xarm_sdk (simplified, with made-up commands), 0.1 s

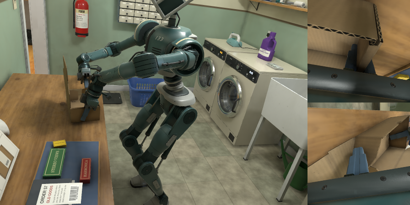R 434 -120 843, 3 76 -64, 3 64 77, 0. L 505 126 828, 35 -1 -94, 5 100 1, 9. Base. Camera 704 1147 1463, -43 -78 -45, -90 42 14
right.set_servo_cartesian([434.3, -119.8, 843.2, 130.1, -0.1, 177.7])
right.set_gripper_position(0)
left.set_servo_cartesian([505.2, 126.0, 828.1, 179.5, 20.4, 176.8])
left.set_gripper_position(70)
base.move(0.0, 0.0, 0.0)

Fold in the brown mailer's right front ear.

right.set_servo_cartesian([453.6, -87.0, 843.2, 130.2, 0.1, 177.4])
left.set_servo_cartesian([504.5, 125.1, 828.3, 180.1, 20.4, 176.3])
left.set_gripper_position(37)
base.move(0.1, -0.1, 0.0)
